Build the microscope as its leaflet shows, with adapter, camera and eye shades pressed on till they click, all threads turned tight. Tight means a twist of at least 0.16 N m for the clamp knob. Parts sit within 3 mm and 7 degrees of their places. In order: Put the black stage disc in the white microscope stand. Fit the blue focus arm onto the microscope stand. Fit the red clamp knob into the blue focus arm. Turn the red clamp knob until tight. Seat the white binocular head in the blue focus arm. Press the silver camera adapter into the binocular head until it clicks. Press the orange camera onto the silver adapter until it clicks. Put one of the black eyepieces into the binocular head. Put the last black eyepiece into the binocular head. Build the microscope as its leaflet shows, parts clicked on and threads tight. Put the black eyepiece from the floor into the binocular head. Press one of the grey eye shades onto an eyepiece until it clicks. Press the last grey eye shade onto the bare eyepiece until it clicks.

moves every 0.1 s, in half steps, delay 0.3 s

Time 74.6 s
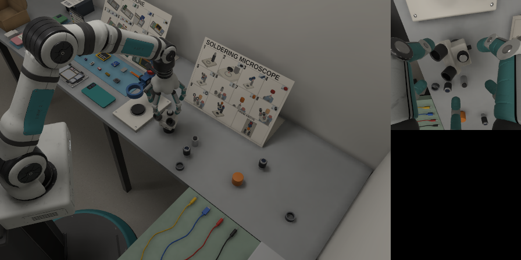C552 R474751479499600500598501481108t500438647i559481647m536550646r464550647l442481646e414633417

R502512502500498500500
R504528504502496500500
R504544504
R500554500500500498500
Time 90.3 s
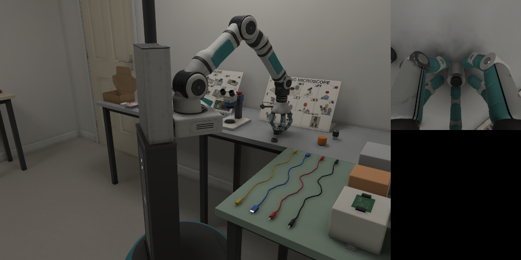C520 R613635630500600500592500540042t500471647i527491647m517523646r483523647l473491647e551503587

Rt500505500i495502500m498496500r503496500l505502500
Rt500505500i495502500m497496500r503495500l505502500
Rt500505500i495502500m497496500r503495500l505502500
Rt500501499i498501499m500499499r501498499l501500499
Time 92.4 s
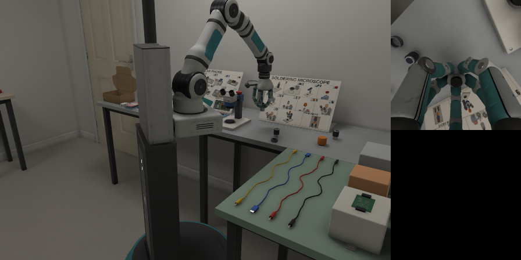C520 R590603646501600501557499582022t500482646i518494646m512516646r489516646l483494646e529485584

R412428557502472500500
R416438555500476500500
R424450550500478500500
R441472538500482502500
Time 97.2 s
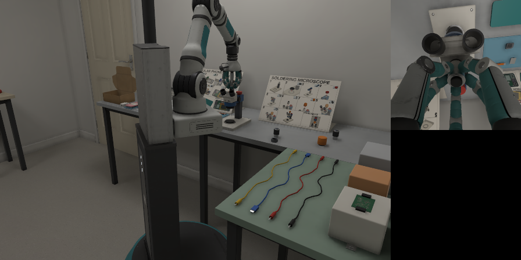C520 R552584672502600504513496599025t500480646i520493647m513517646r488517647l481494646e511479585

Rt500490501i509497500m505508500r494508500l490497500
Rt500486501i513496500m508511501r492510500l486496501
Rm506509501r494508500
Rm503505501l494498501
Ri502499500
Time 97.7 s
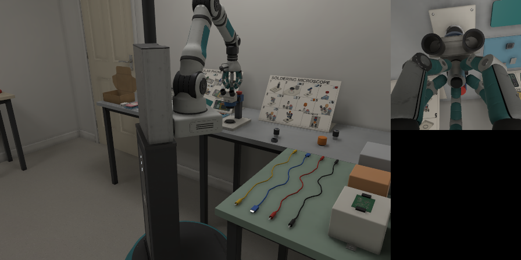C520 R552584672502600504513496599034t500475646i523492646m515520645r486520646l478493646e511479585

hold
hold
R498488498
R498470498
R504456492
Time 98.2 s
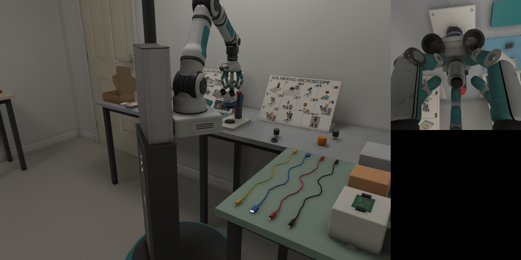C520 R552584672502600504513496599054t500465646i533489646m520528647r480528646l467490647e511479585

R511450484
R531462469
R558482450498504500500
R582502431
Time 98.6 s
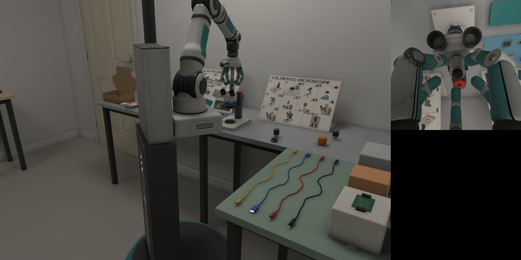C520 R553578671502600504513496599054t500465646i533489646m520528647r480528646l467490647e511478583

R594514423498504500500
R596522421500504500500
R596528421500506500500
R593532419498506500500
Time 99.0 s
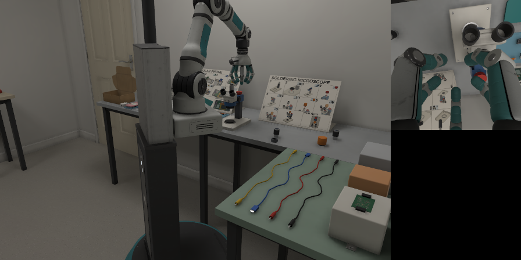C520 R567575659501600503515497599054t500465646i533489646m520528647r480528646l467490647e513476578

R594536421498504500500
R594538421498504500500
R592538421498504498500
R592538423498506498500
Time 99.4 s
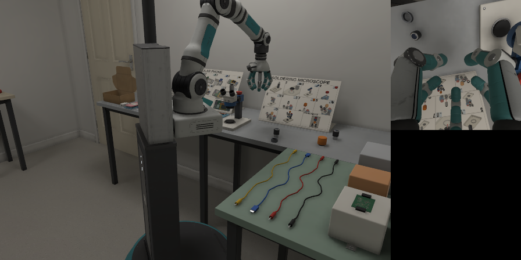C520 R588582642500600503519497598054t500465646i533489646m520528647r480528646l467490647e520478575

R592538423
R592540421500504500500
R592540421500506500500
R592538421498506498500
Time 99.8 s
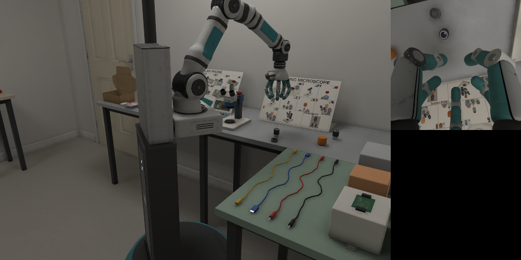C520 R606590628500600502522498597054t500465646i533489646m520528647r480528646l467490647e531482574

R592538423498504498500
R592540423498504498500
R592542423498504498500
R586544427500504498500
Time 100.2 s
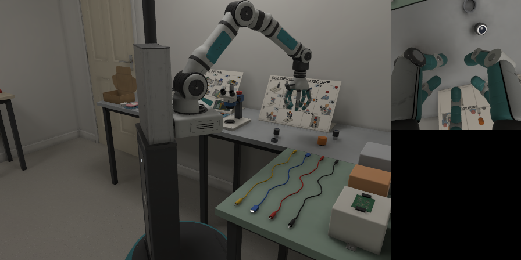C520 R630600609500600501526499596054t500465646i533489646m520528647r480528646l467490647e545489571

R574546438500504500500
R553544454
R531540473498502498500
R514526488
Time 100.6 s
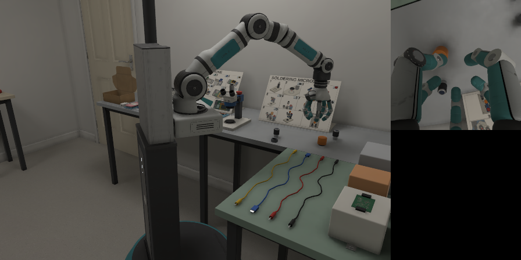C520 R649610593499600501529500596054t500465646i533489646m520528647r480528646l467490647e559502567

hold
R498500498
hold
hold
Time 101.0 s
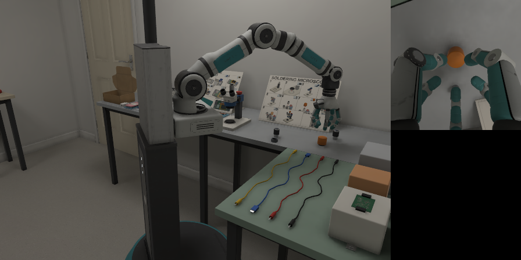C520 R656618588499600500530501595054t500465646i533489646m520528647r480528646l467490647e567511566

hold
hold
R498498500
hold
R498498500
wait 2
R498518496502500500500
R498542496
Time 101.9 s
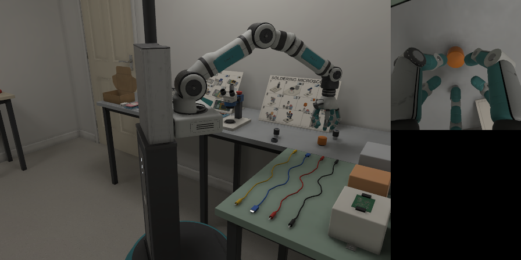C520 R656618588500600500530501595054t500465646i533489646m520528647r480528646l467490647e566510566

R498562496
R498566498
R498554498
R498536498
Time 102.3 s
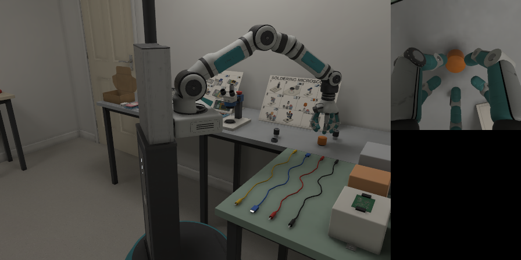C520 R656624588500600500530500595054t500465646i533489646m520528647r480528646l467490647e568512566

R498518498
hold
hold
Rt500501500m499499500r500499500l502500500
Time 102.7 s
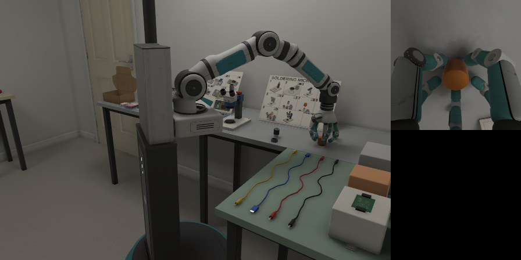C520 R655635588500600500530500595054t500465646i533489646m520528647r480528646l467490647e571518566

Rt500504500i496501500m497496500r502497500l505501500
hold
Rt500504501m497496500r502497501l505502500
Rt500504501i496502501m497496500r502497501l505502500
Rt500505500m497496500r503496500l505502500
Rt500506500i496502500m497496500r504495500l505502500
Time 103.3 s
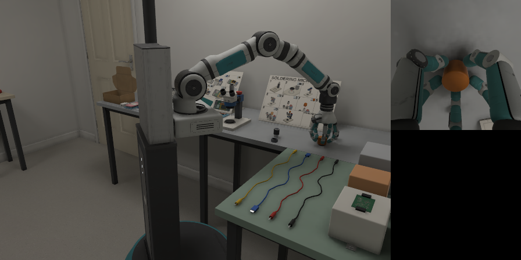C520 R655635588500600500530500595047t500468646i530490646m518525647r481526646l471490647e571519566

Rt500506500i494502500m500499500r504495500l500500499
Rt500500499m500500499r500500499l500500499
Rt500504498i495501498m496494497r504494497l507502497
Rt500512494i486504492m489485492r510485491l518506492
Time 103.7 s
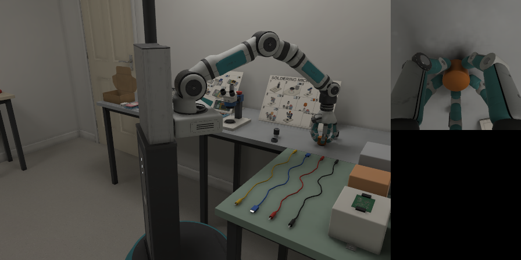C520 R655635588500600500530500595039t500474647i527492647m517522647r484523647l475492648e571519566

Rt500516493i482506489m486482489r514481489l522507489
R500494498m487483490
R498480500r512483490l520507490
R494462502
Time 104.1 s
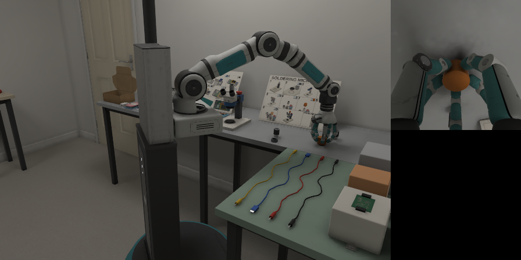C520 R655635588500600500530500595036t500475647i524492646m516521646r484522647l476492646e571519566

R477446517
R455436533t500515493i481506490m486483489r513481489l521507489
R434434552t500517491i479507488m484481487r514479487l524508487
R418438563t500519490i476508486m483479485r516477485l526509485
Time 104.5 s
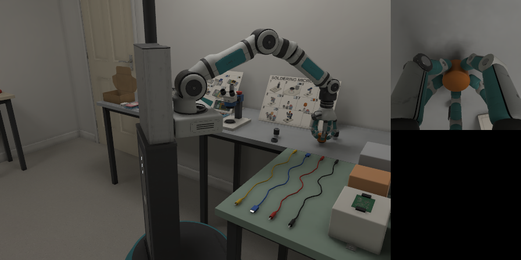C520 R655631588500600500530500595036t500475646i524492646m516521646r485522647l476492646e570516566

R412442569i475508485m482478484r516476484l527509484
R410442569t500519490
R410444569502500500500
R410444571
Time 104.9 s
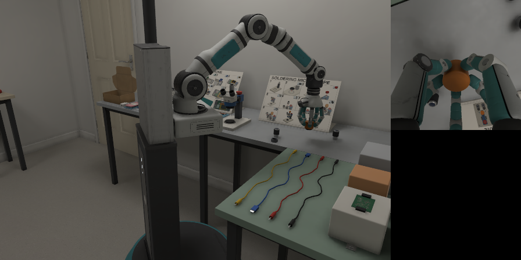C520 R639617601500600500530500595035t500476646i524492646m516521646r485521647l476492646e559502570

R410444571
R410444569
R410444569
R410444569
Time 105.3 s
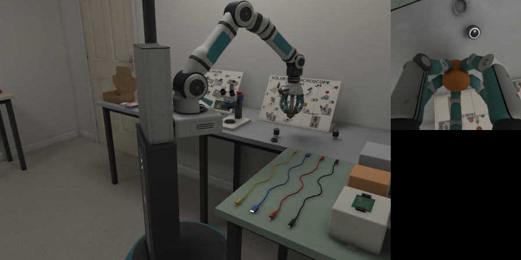C520 R620605617501600501530499595035t500476646i524492646m516521646r485521647l476492646e544490574

R410444569
R412444569502500500500
R412446569
R412444569
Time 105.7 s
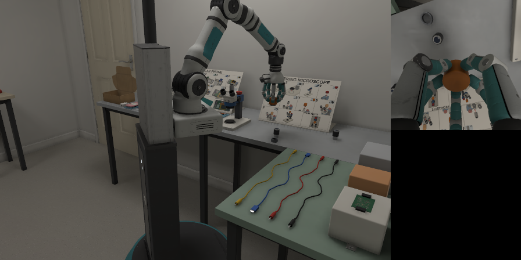C520 R600593632501600501530499595035t500476646i524492646m516521646r485521647l476492646e531482576

R410444571
R410444571
R410444569
R412446567
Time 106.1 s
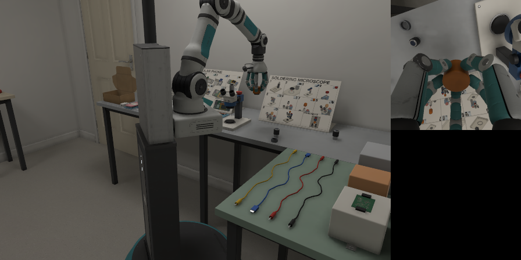C520 R583583646502600501531498595035t500476646i524492646m516521646r485521647l476492646e520478576

R418456563502500500500
R428472556
R449494540
R471510523
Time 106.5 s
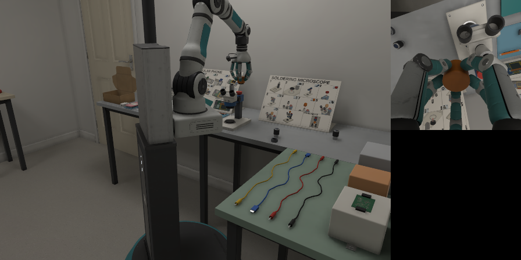C520 R561570664502600501530498595035t500476646i524492646m516521646r485521647l476492646e512476578

R488510508
hold
hold
R500498496
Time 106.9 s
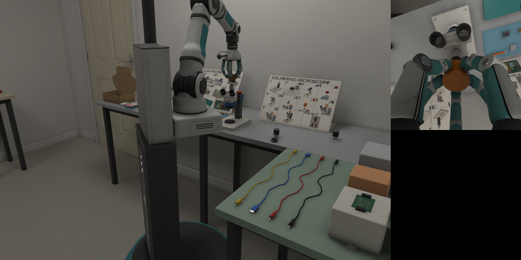C520 R551569672502600502531498595035t500476646i524492646m516521646r485521647l476492646e509477581

hold
hold
hold
R500498496
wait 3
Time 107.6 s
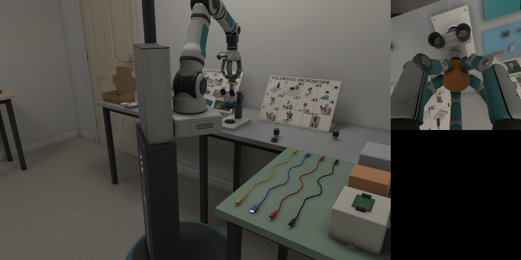C520 R551570672501600502530498595035t500476646i524492646m516521646r485521647l476492646e509477582

R498500496t500528483i465512474m476470474r523468473l537512474
R498504496500500498500t500533477i459514466m472465466r526463464l542514465
R500506496i459514465m472464465r526462463l543514464
R500508498
R500508498r527462463
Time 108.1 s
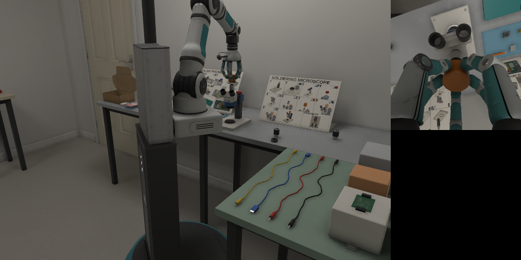C520 R552570671502600502530498595035t500476646i524493646m515521646r485521646l476492646e509477581

R498508498
R498508496
R500508496
R500508498
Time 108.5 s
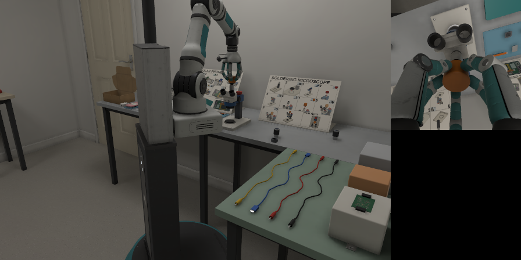C520 R552572671502600502530498595034t500477646i523493645m515521646r484521646l476492646e510477582

R500510498
R500514498
R500518498
R500522498
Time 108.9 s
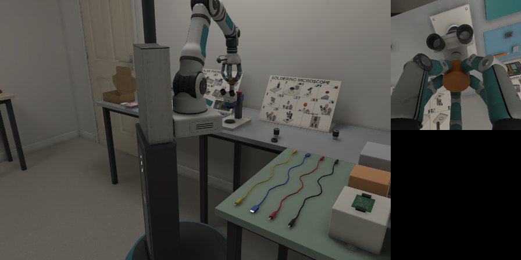C520 R552574671502600502530497595034t500477646i523493645m515521646r484521646l476493646e510478582

R500528498i459512466m474463464r527463463
R500532498
R502500500500500500500
hold
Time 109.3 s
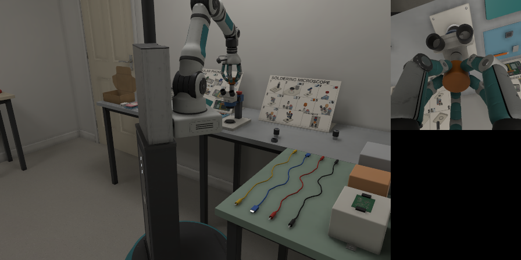C520 R552574671503600503530497595034t500477645i523494645m515521646r484521646l476493646e510478583

hold
R500500496
hold
hold
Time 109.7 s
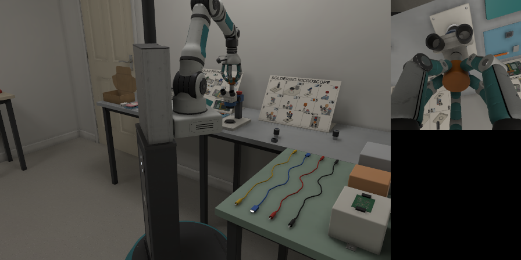C520 R552574672503600502531497595034t500476645i523493645m515521646r485521646l476492646e510478583

R500498498
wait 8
Rt500523487i471510481m480473480r519473480l532510480
Rt500506498i492503497m495493497r505493497l508503497
Rt500499500i499500500m500500501r500500501l500500501
Ri500500499m500500499r500500499l500500499
Rt500500499i500500499m500500499r500500499l500500499
Rt500500499i500500499m500500499r500500499l500500499
Rt500497499i502499499m501502499r498502499l497499499
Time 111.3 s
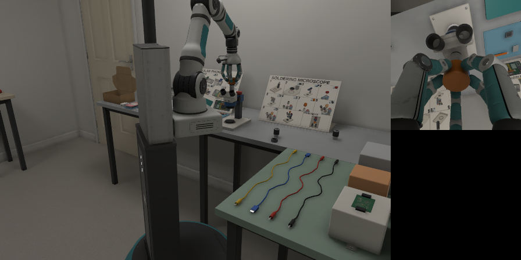C520 R552574672503600503530497595038t500474646i525492646m516522647r484523647l475492647e510478582

Rt500493500i506498500m504505500r496505500l493498500
Rt500493501i508497501m504506500l493498500
Ri505498501m502503500r498503500l496499500
R498492496i502499501m501501500l499500500
R498478496
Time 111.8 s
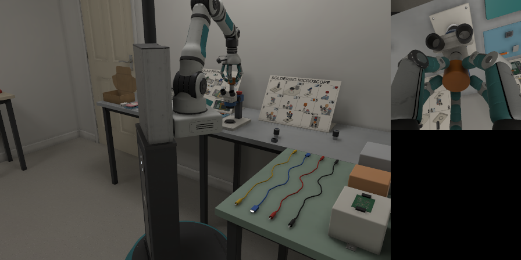C520 R552574672503600502530497595044t500471646i528491645m518525646r482525646l472491646e510478582

R502462494
R512454488
R529458479498502500500
R557478464498504498500
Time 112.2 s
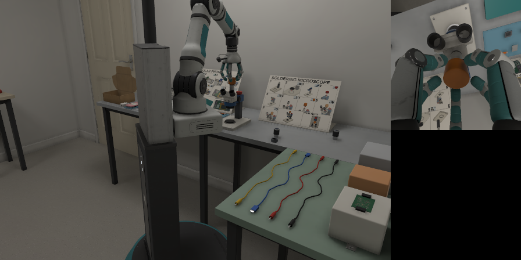C520 R552572671503600502530497595052t500466647i533489647m520528646r480527646l468490646e509477582

R577500456500506498500
R581512453500506498500
R573516458500506498500
R553514468
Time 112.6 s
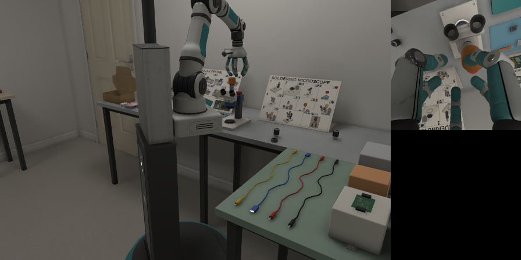C520 R561565666504600502532497595052t500466647i533489647m520528646r480528646l468490646e510476579

R531508479500504498500
R514502490
hold
hold
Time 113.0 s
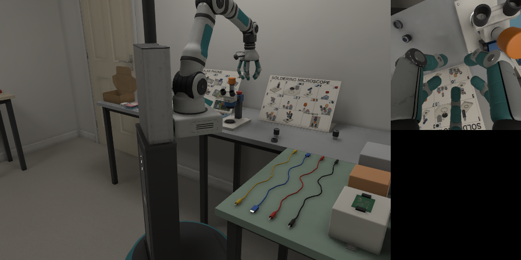C520 R575569658504600502536497593052t500466647i533489647m520528646r480528646l468490646e515477578

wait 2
R514504490t500502500i498501500m499499500r501499500l501500500
R531510481502502500500t500505500i495501500m498497500r503497500l504501500
R555520470502504498500t500504500
R575528460500506498500i497501500m498497500r502497500
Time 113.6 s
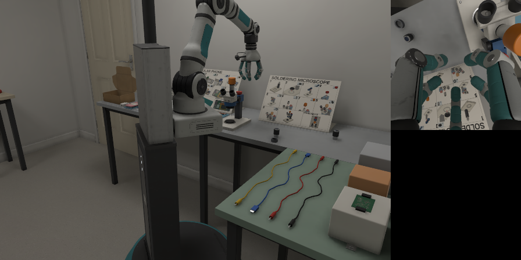C520 R576569658505600501537497593052t500466647i533489647m520528646r480528646l468490646e516477578

R591534451500508498500t500505498i492503497m496494498r504494498l507502498
R600536447502508496500t500501500i500501500m500500501r500499500l500500501
R602538443502508496500t500499501m500500501l499500501
R602538445500508496500t500498501i503499501
